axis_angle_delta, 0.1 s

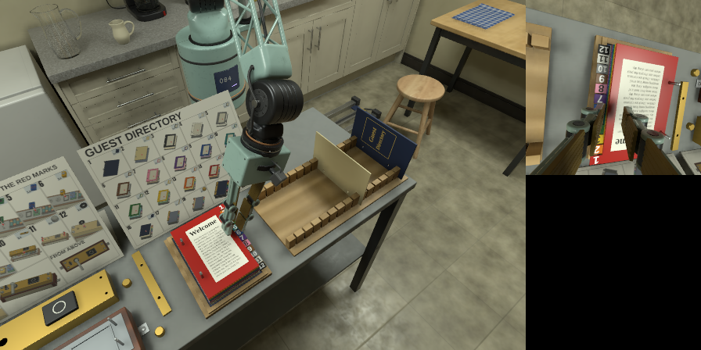R 891 -407 943, 0 -38 -93, -1 -93 38, 30. Base. Camera 1310 -580 1618, -56 36 -74, 57 82 -4

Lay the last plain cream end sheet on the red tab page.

position: 0.0 0.1 0.6; rotation: 0.92 0.09 0.38 1.3
base: 0.0 0.0 0.0
